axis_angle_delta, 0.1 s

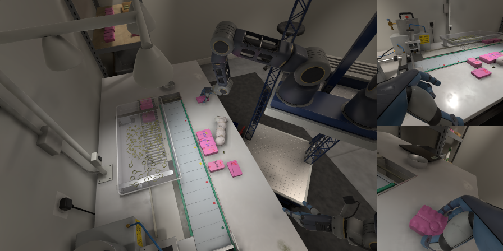R 187 -615 13, 32 -32 -89, -70 -71 0, 31, tips 12 9 104, 12 67 105, 5 38 53, -9 36 47. L 647 4 112, -50 -50 -71, -71 71 0, 48, tips 12 2 105, 13 -81 105, 5 -36 62, -8 -34 55. Camera 966 -238 839, -51 -33 -79, -49 87 -5

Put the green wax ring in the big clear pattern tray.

right position: 0.0 0.0 0.0; gripper: 3.2; thumb: 0.0 -0.2 0.0; index: 0.0 0.2 0.0; middle: 0.0 0.0 0.0; ring: 0.0 0.0 0.0
left position: 0.0 0.0 0.0; gripper: 4.8; thumb: 0.0 0.0 0.0; index: 0.0 0.0 0.0; middle: 0.0 0.0 0.0; ring: 0.0 0.0 0.0
